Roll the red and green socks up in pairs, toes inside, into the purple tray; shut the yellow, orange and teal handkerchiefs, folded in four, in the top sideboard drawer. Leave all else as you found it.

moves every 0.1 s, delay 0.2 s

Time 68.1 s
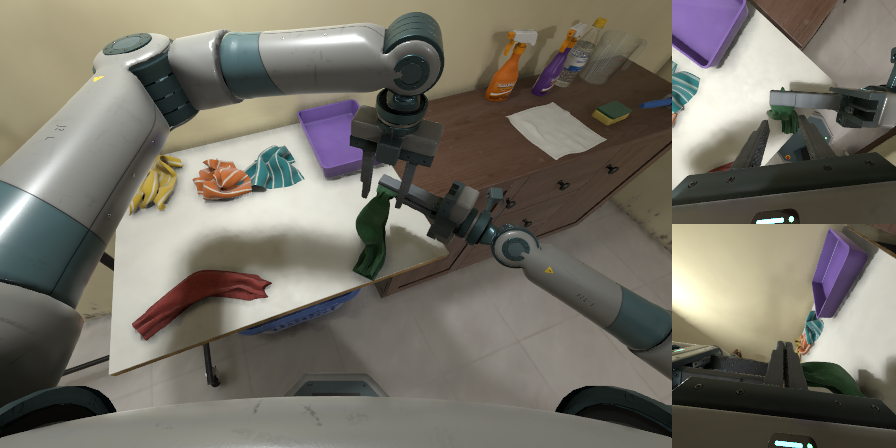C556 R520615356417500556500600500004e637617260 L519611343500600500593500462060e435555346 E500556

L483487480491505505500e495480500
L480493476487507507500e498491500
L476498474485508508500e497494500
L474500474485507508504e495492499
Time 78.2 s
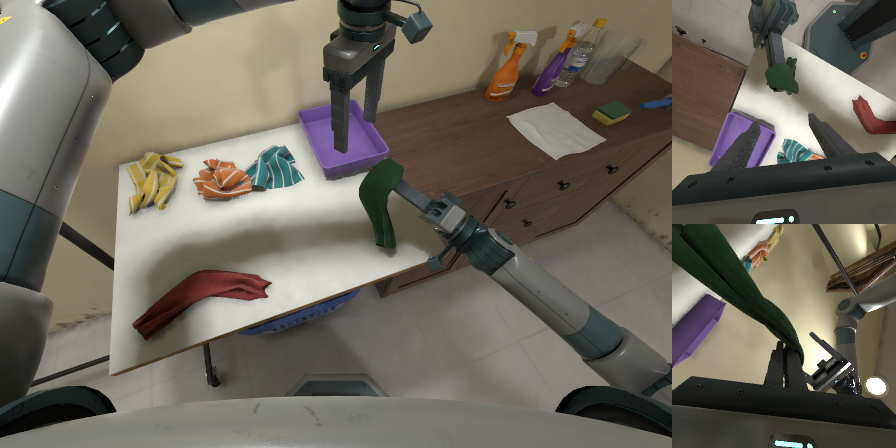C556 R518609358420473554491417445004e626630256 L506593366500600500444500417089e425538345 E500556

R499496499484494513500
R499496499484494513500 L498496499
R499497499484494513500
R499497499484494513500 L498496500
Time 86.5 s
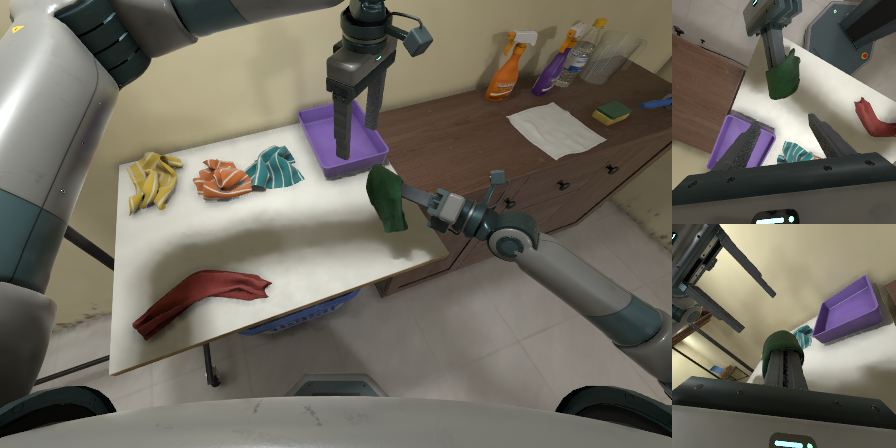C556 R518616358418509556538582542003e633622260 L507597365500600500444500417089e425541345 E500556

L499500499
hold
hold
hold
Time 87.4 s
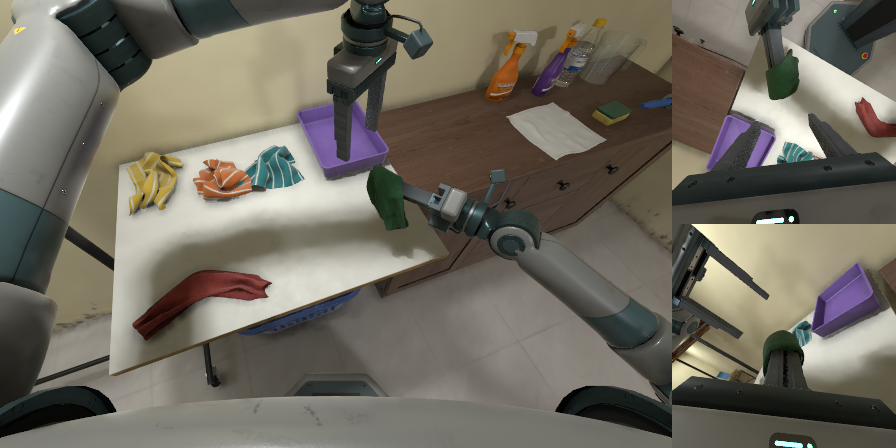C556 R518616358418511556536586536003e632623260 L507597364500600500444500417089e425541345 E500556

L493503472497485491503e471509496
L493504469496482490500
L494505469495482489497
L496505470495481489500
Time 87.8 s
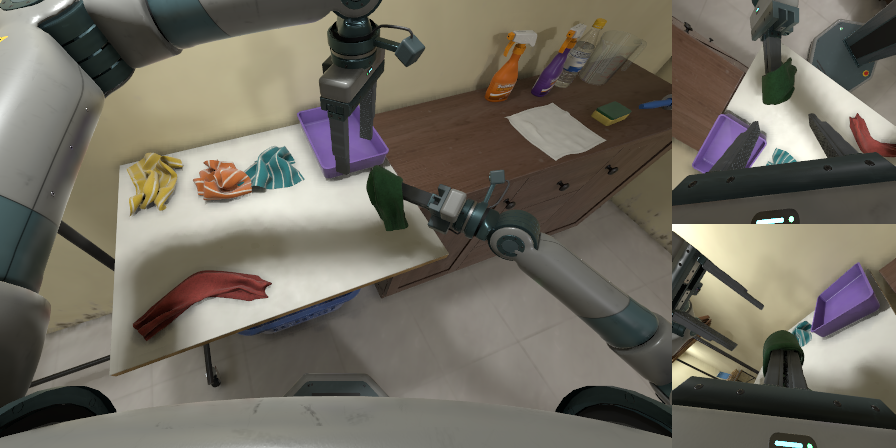C556 R518616358418511556536586536003e632623260 L506599356509600498459502409092e416544344 E500556

L497506472495481489500
L498506473496481489500
L499506475496482489500
L501507477496482489500
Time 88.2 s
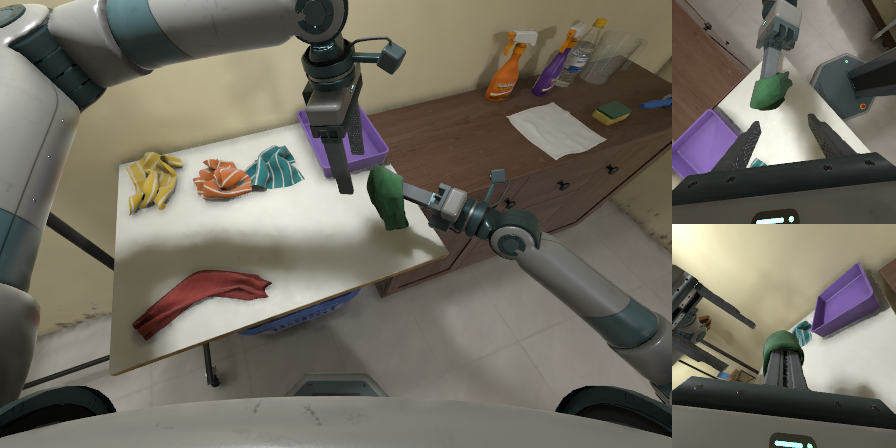C556 R518616358418511556536586536003e632623260 L505601347523597497482501402088e406549342 E500556

L502507479495482489503
L502508482495481489500
L502508483495481489496
L502508485496482489500
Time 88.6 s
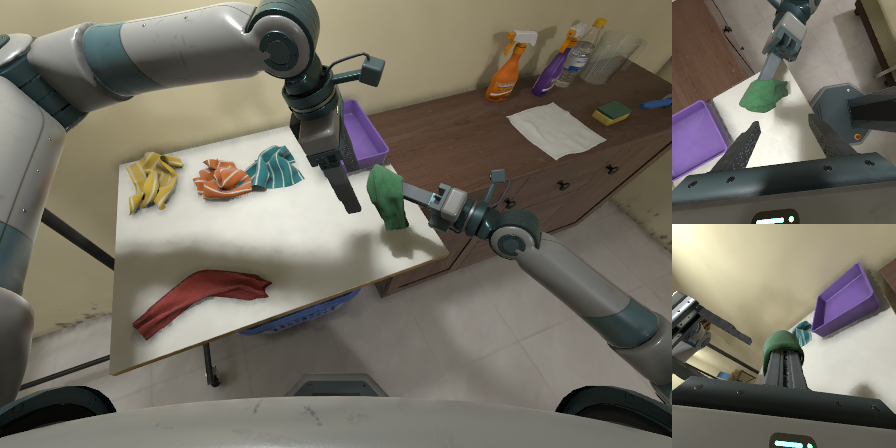C556 R518616358418511556536586536003e632623260 L505604340536593499504497400091e398556339 E500556

L503508487496482490500
L503508489496482490500
R499499499 L504508491496481489500
L504509493496481489500
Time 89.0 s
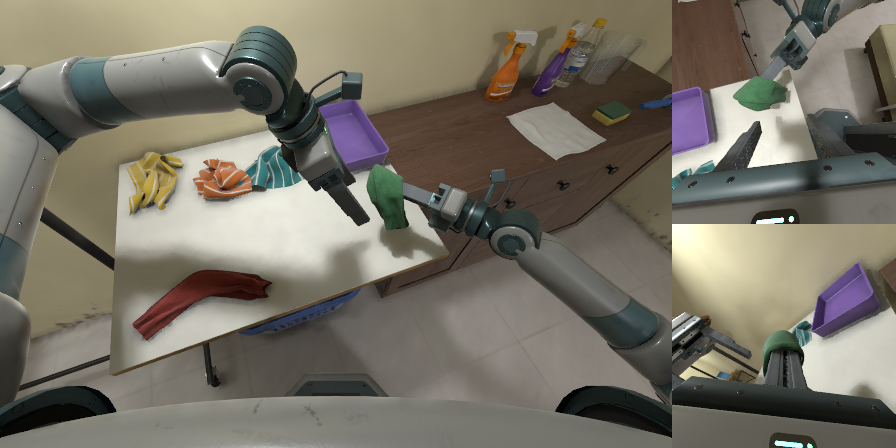C556 R518616358418511556536586536003e632623260 L507607335547588504526491404085e392563336 E500556

L505509496496481489503
L507509498496482489500
L510510499496482489496
L513511500497482489500
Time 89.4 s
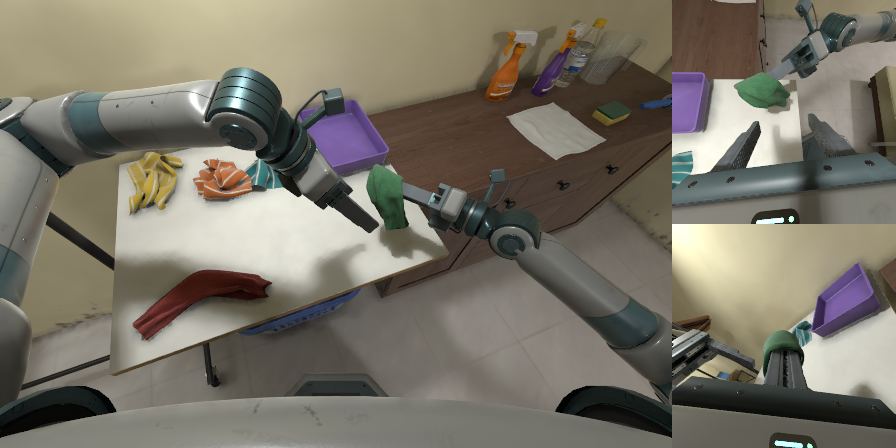C556 R518616358418511556536586536003e632623260 L509610334556582512546481413088e388573332 E500556

L514512501497481489500
L516512501496481489500e509535492
L517512503496481489500
L518513504496481489500
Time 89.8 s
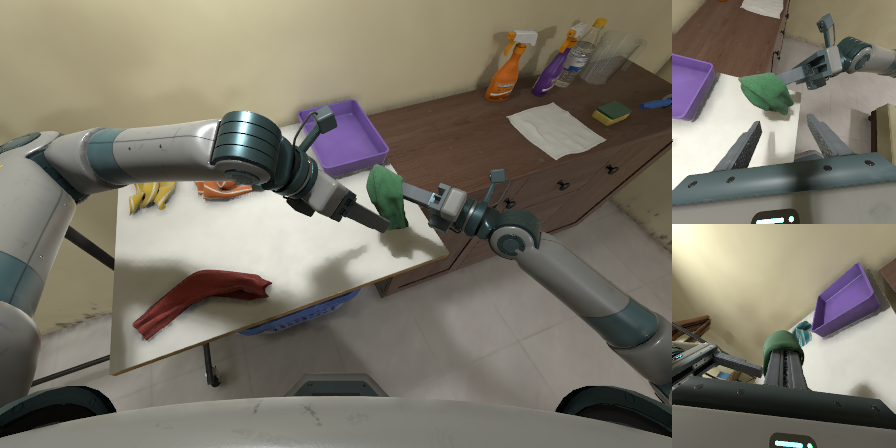C556 R518616358418511556536586536003e632623260 L514615334563575522561471426084e390585329 E500556

L518514505497481490500
L518515505497482490500
L518516507498485491503
L519519508499490494500
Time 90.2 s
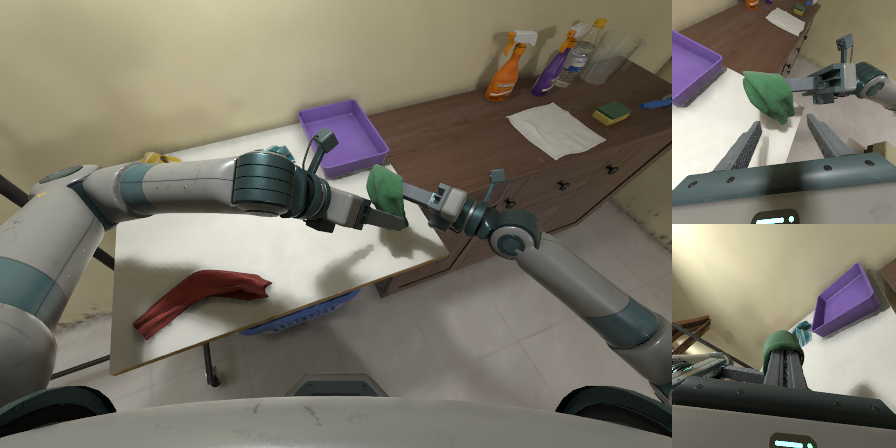C556 R518616358418511556536586536003e632623260 L520620336565568533571459443084e396599326 E500556

L520520510500495497493
L521521511
L521521512
L518517511500500500500e514506501
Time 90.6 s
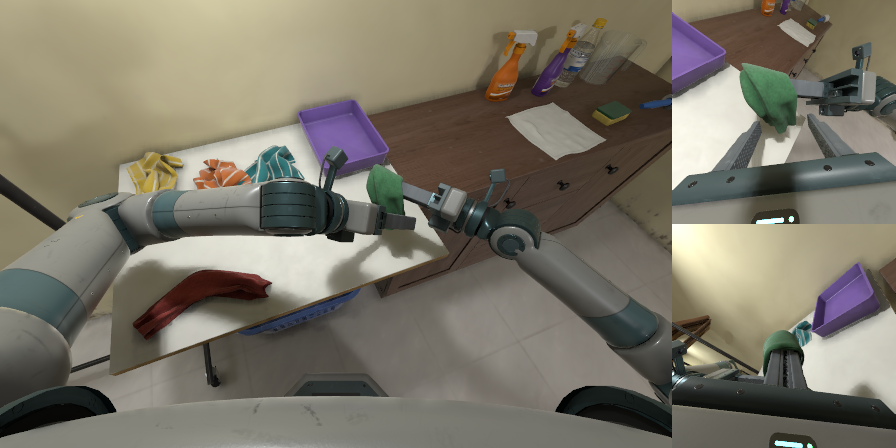C556 R518616358418511556536586536003e632624260 L527627340566565538574455450080e403608323 E500556

L513513508
L507507504
hold
hold
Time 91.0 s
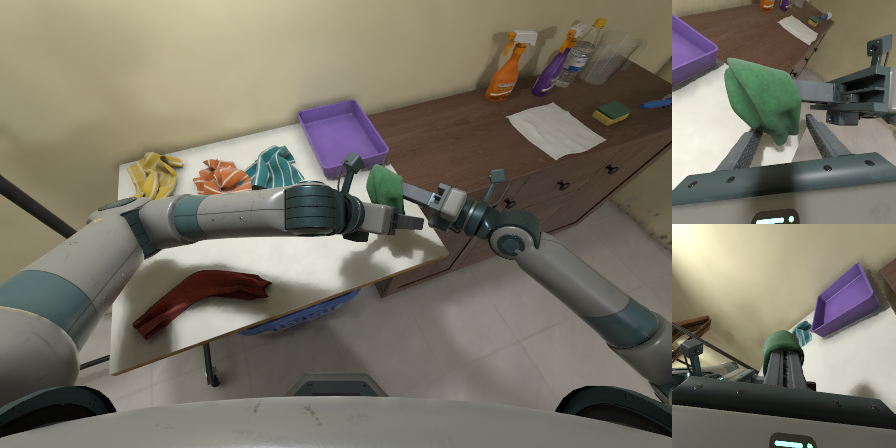C556 R518616358418511556536586536003e632624260 L533633343565565538574455450080e407610323 E500556

hold
L499499499500500500460
L499499499500500500460
L499499499500500500460
L499498500500500500460
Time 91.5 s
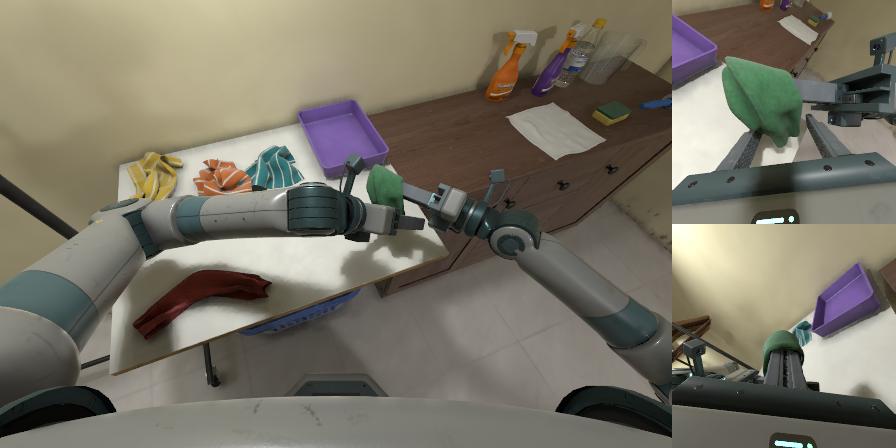C556 R518616358418511556536586536003e632623260 L533633344565565538574455450057e407611323 E500556

L499498499500500500490
L499499499500500500495
L499499499
hold
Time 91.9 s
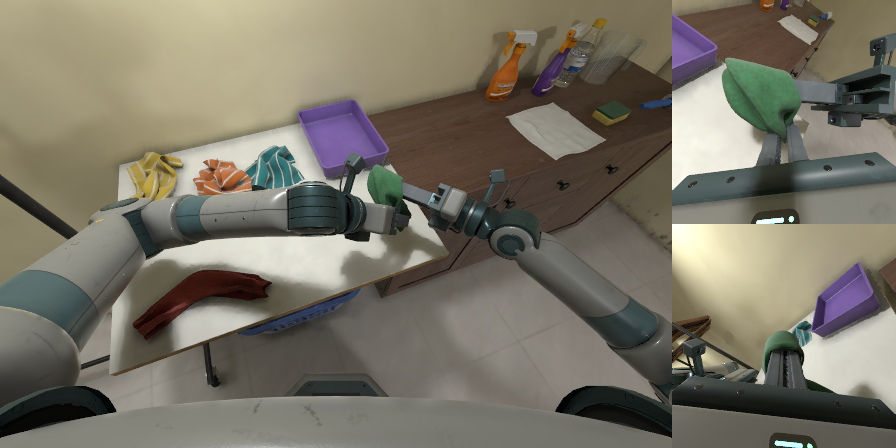C556 R518616358418511556536586536003e632623260 L533633344565566538574455450022e407610323 E500556

hold
hold
L497499501501500501500
L495500502502500502500
L492500505503500503500
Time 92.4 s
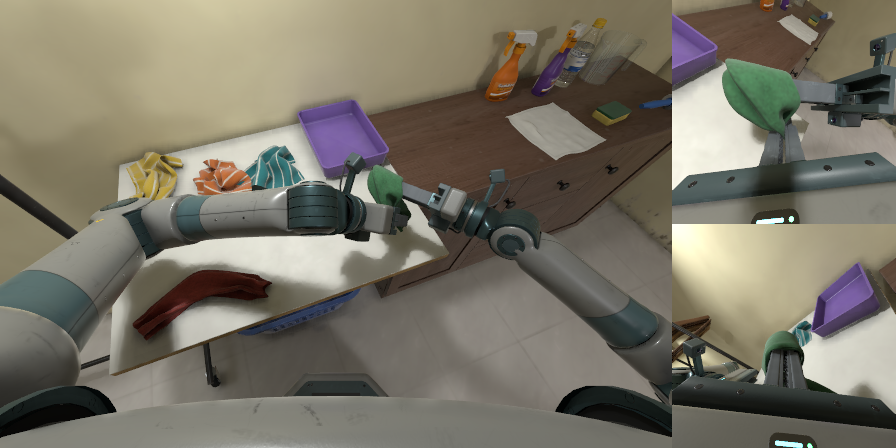C556 R518616358418511556536586536003e632623260 L532633344565566538574456450005e407610323 E500556

L489500506504500504500
L487500507504500505500
L486500507504500505500
L486499507504500506500
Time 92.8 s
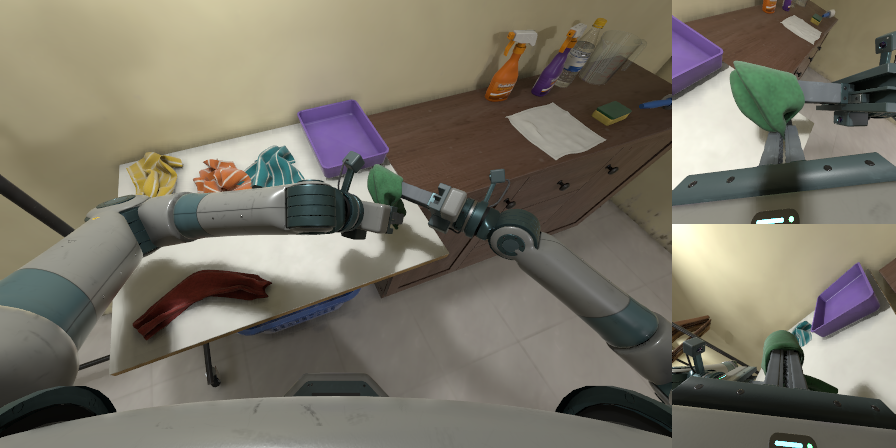C556 R518616358418511556536586536003e632623260 L530633346562567541576461448005e406608324 E500556

L486498507504500506500
L487496506504500506500
L487496506504499506500
L489496504503499505500
